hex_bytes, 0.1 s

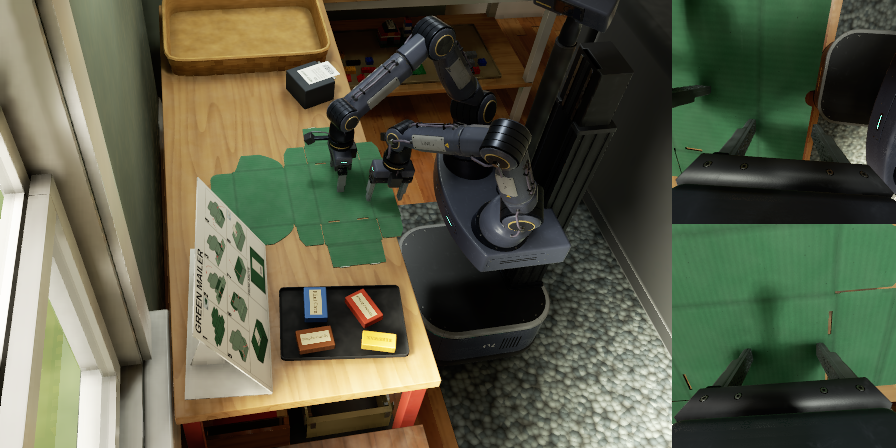R 93 1397 1380, 0 100 0, -19 0 98, 91. L 225 1397 1308, -10 99 -2, 98 10 18, 80. Base. Camera 2152, 5 76 65, 100 -6 0

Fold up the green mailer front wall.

7F580980180080080029D7FD7DC80280080080045B800800800
